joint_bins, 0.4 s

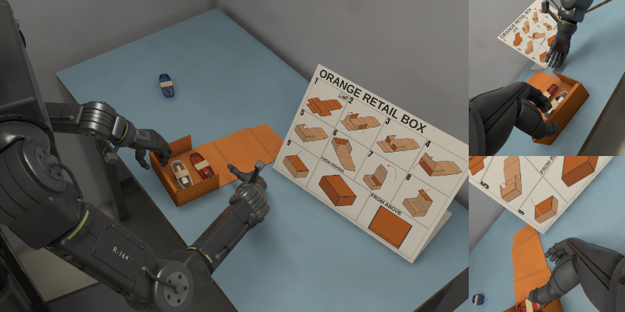R joints 25 21 -46 74 73 -39 68, 516 5 862, -11 96 -24, 71 -10 -70, 64, tips 13 1 104, 18 78 106, 3 78 105, -11 78 102, -23 76 91. L joints -18 24 -35 132 -16 -71 37, 322 98 886, 5 -1 -100, -99 12 -5, 26, tips 12 -20 104, 18 -58 105, 3 -59 105, -11 -60 102, -23 -61 92. Torso joints 839. Base. Camera 161 -747 1878, 27 60 -75, 91 -41 0

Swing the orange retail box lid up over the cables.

127 127 128 128 126 130 131 204 128 128 128 128 128 128 128 128 128 128 128 128 128 128 128 133 126 127 84 124 165 140 24 129 114 126 128 135 127 128 132 128 128 134 128 128 134 128 128 128 128 128
